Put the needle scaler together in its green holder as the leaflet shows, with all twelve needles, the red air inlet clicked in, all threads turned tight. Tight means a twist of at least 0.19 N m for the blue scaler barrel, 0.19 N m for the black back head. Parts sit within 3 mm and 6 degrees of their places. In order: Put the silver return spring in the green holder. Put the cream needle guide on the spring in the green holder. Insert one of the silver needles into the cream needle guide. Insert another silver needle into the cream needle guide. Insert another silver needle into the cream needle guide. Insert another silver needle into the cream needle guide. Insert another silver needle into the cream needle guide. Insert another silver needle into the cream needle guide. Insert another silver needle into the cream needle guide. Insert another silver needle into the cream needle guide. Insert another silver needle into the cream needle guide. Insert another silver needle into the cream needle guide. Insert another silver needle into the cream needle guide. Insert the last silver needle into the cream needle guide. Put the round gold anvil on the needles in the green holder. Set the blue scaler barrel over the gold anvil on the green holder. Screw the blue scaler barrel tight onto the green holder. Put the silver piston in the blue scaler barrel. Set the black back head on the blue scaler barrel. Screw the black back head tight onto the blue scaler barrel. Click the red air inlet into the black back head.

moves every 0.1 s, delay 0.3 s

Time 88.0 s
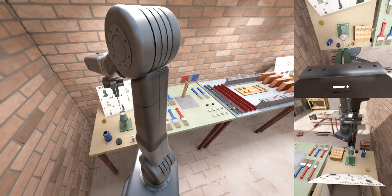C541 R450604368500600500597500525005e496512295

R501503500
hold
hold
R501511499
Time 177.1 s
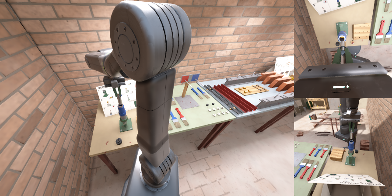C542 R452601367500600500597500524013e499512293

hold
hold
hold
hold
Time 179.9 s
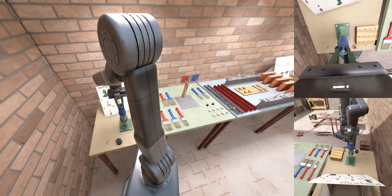C541 R451624369500600499597500524025e490514303

R493507466
R491519460
R491529460
R492537464
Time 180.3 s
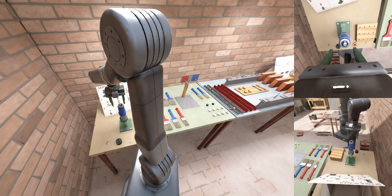C541 R450618363500600500597500524065e494513297

R494542469
R495545474
R496547480500500501500
R497549484
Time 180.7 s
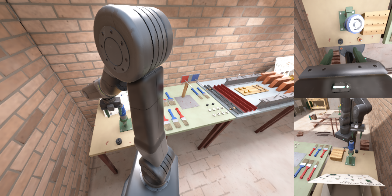C541 R446630347500600500597500524065e493513294

R498551489
R499552494
R500550497
R501546499
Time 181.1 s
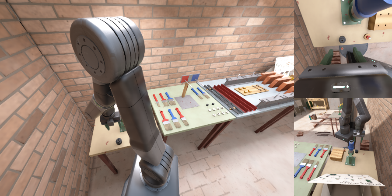C541 R444651337500600500597500524065e479516299

R501535500
R501522500
R501511500
R501504500
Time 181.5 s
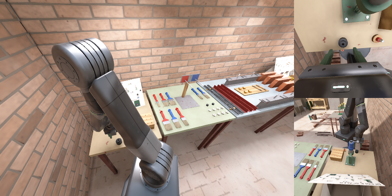C541 R443673335500600500597500524065e458527309

R501501500
hold
hold
hold
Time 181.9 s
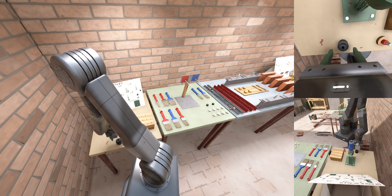C541 R443680335500600500597500524065e452532312

R501509500
R501519499
R500524500
R501524500
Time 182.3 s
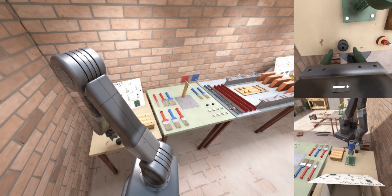C541 R443681335499600500597501524065e452532313

R501520500
R501515500
R501508499
hold
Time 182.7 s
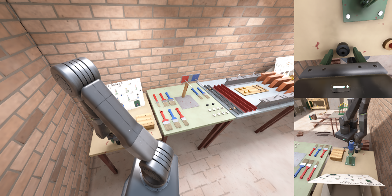C541 R443691335500600499597500524065e444541317

hold
R501500500501500500460
R501500500500500500460
R501499500500500500460
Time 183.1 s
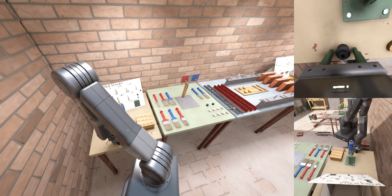C541 R443694335500600500597500524065e440545319

hold
R501500500500500500460
R500500500500500500490
R500500500500500500490
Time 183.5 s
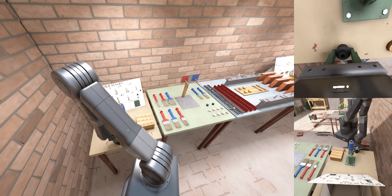C541 R443694335500600500597500524045e440545319

R501500499500500500490
hold
hold
hold
hold
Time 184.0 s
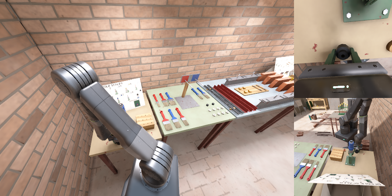C541 R443694335500600500597500524045e440545319

hold
R501485500
R501469500
R501457501500499500500
R501450502
R501446503500499500500
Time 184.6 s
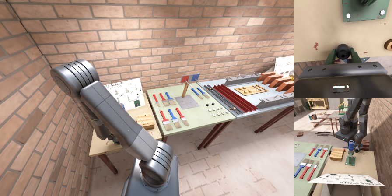C542 R444690335500600500597500524045e442542317

R502447504
R502448506500499500500
R502448508500499500500
R503448511500499500500
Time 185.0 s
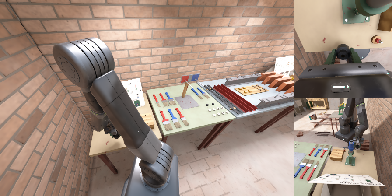C541 R444668336500600500597500526045e461526308

R504448513500499500500
R505450516500498500500
R505452520
R506454525
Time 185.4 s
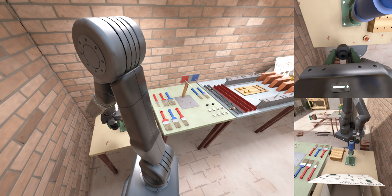C541 R444645340499600500596501527045e482515298

R507457529500499500500
R509464534
R510474538
R509489536500499499500
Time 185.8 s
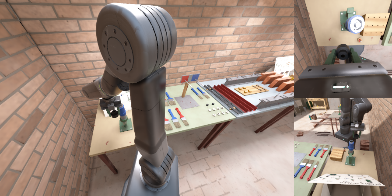C541 R447624350499600500596501529045e495512292

R507502530
R505511518501500500500
R503514508
R502510502
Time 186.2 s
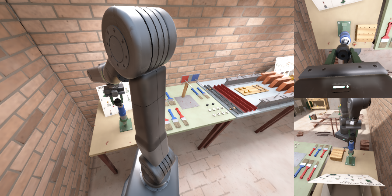C541 R450615365500600499595500530045e495512296

hold
R501500499
R501500499
hold
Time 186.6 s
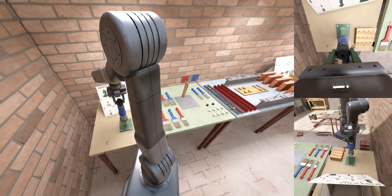C541 R451620369500600500595500530045e492514301

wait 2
R501502500
R501504500
R501505499
R501505499
R501505499
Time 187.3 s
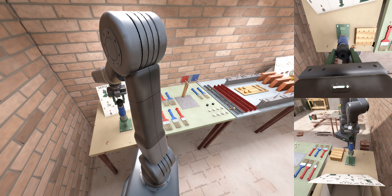C541 R451621369500600500595500530045e492514301

R500504500
hold
R501500500
R501500499
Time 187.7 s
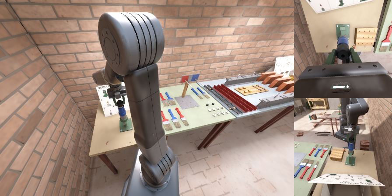C541 R451623369500600500595500530045e491514302

R501501499
R501503499
R501504500
hold
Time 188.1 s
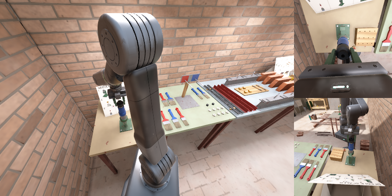C541 R451624369500600500595500530045e490514302

R501499500
hold
hold
hold
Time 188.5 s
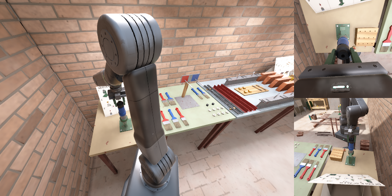C541 R451625369500600500595500530045e490514303

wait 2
R501499500500522500505
R501499500500545500500
R501499500501553500500
R501499500501554500500
R501499500500554500500
R501499500500554500500
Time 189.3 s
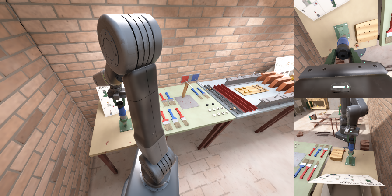C541 R451625369500600500600500497045e490514303

R501499500500554500500
R501499500500554500500
R501499500500554500500
R501499500500553500500
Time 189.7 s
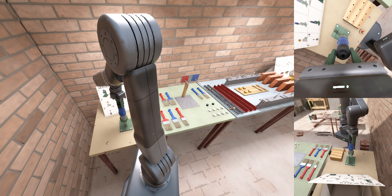C541 R451625369500600500567500425046e490514303

R501499500500553500500
R501500500500550500510
R501500500500532499500
hold
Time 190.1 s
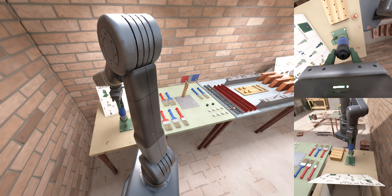C541 R451625369500600500492500400046e490514303

hold
hold
hold
R501499499500496500500
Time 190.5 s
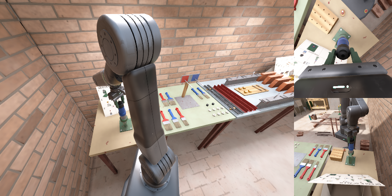C541 R451625369501600500446500416047e490515303

R501499499500477501500
R501499500500457501500
R501500500500448500500
R500500500500446500500
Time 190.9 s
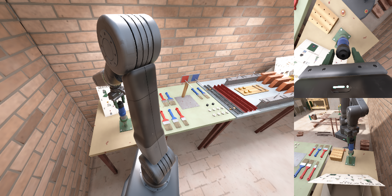C541 R451625369501600500448500414056e490515303

R501499499499446500500
R501499499499446500500
R501500500500446501500
R501500500500446501500
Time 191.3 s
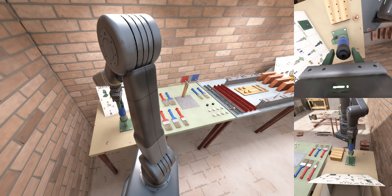C541 R451625369500600500518500402056e490515303

R501499499500446500500
R501499499500446500500
R501499499499446500500
R501500500499446500500
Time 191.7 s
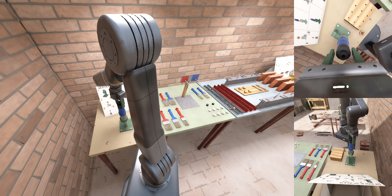C541 R451625369500600500584500446056e490515303

R501500500500446500500
R501499499500446500500
R501499499500446500500
R501500500500446501500
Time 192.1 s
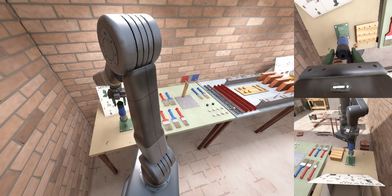C541 R451625369500600500597500525056e490515303

R501500500500446501500
R501499499500446500500
R501499499500446500500
R501500499500446500500
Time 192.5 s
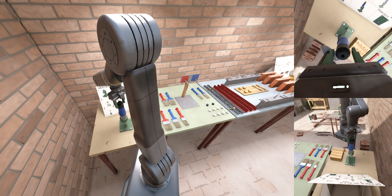C541 R451625369500600500548500588056e490515303

R501500500500446500500
R501499500500446500500
R501499500500446500500
R501499499500446500500
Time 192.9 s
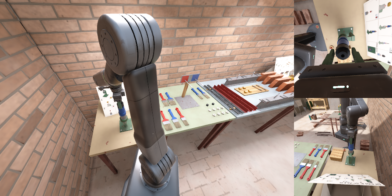C541 R451625369500600500469500595056e490515303

R500500499500446500500
R500500499500446501500
R501500500500446501500
R502499500500449500500
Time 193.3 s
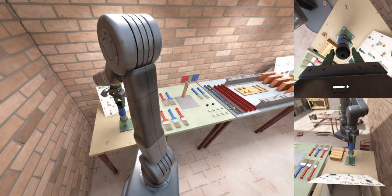C541 R451625369500600500409500542056e490515303

R501499499500468500500
hold
R501500500500499500500
R501500500500500500496
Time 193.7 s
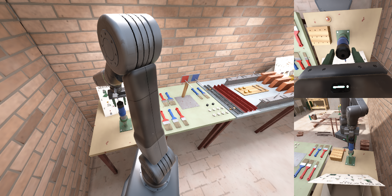C541 R451625369500600500407500464056e490515303

hold
R501499499500500500496
hold
R501499500500500500496
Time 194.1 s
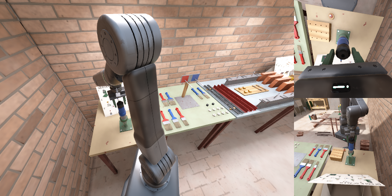C541 R451625369500600500411500455056e490515303

hold
hold
R501500499
hold
R501499499500501500496
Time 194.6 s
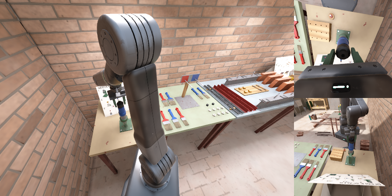C541 R451625369500600500411500455052e490515303

hold
R501499500500500500496
hold
R501499500500500500496
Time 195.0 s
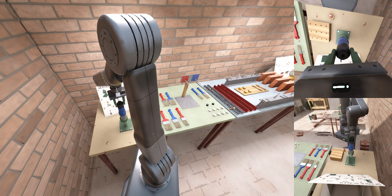C541 R451625369500600500410500455046e490515303

hold
R501499500500500500505
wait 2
R501499500500522500500
R501499500501545500500
R501499500501554500500
R501499500500554500500
R501499500500554500500
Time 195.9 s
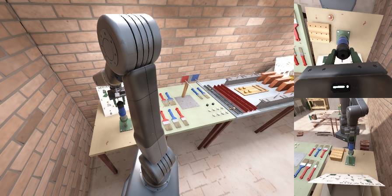C541 R451625369500600500405500468045e490515303

R501499500500554500500
R501499500500554500500
R501499500500554500500
R500499500500554499500
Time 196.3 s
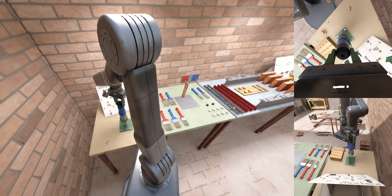C541 R451625369500600500412500547045e490515303

R500499500500554499500
R500499500500554500500
R500499500500555500500
R500499500501555500500
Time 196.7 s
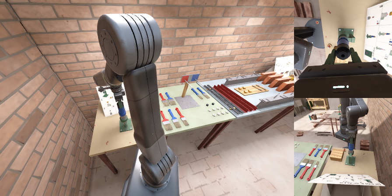C541 R451625369500600500473500596045e490515303

R500499500501554500500
R500499500501554500500
R501499500500554500500
R501500500501554500500
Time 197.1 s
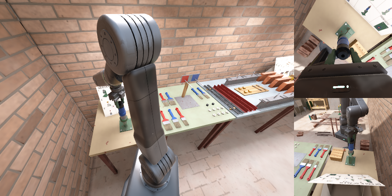C541 R451626369500600500553500585045e490515303

R501500501501554500500
R501499500500554500500
R501499500500554500500
R501499500500554500500
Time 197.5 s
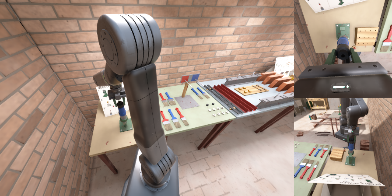C541 R451626369500600500598500519045e490515303

R501500500500554500500
R501500500500554500500
R501499500500555499500
R501499500500555499500
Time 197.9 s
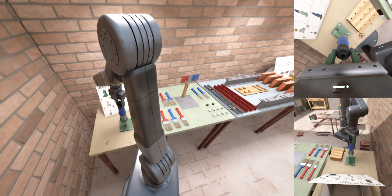C541 R451626369500600500581500442045e490515303

R501500500500554500500
R501500500500554500500
R501500500500550500510
R501499500500531500500
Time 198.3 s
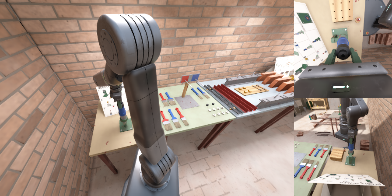C541 R451626369500600500512500401045e490515303

R501499500500511500500
hold
R501500499500496500500
R501500499500477500500
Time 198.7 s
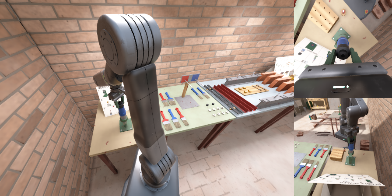C541 R451626369500600500448500415045e490515303

R501500500500457500500
R501499500500448500500
R501499499500446500500
R501499499500446500500
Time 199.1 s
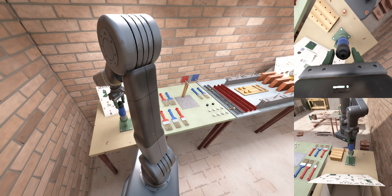C541 R451626369500600500460500409055e490515303

R501500499500446501500
R501500500500446501500
R501500500500446500500
R501499499500446500500
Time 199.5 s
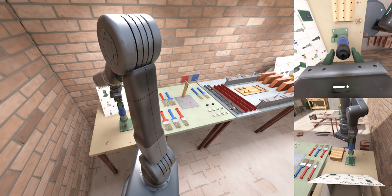C541 R451626369500600500538500407055e490515303

R501499499500446500500
R501499500500446500500
R501500500500446500500
R501500499500446500500
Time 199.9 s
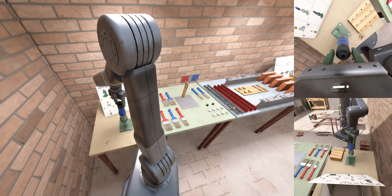C541 R451626369500600500593500464055e490515303

R501500499500446500500
R501499499500446500500
R501499500500446500500
R501499500500446500500
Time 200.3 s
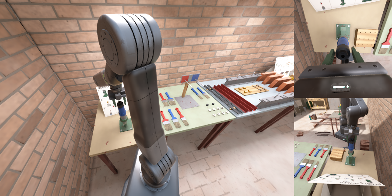C541 R451626369500600500590500544055e490515303

R501500500500446500500
R501500499500446500500
R501500499500446500500
R501499499500446500500
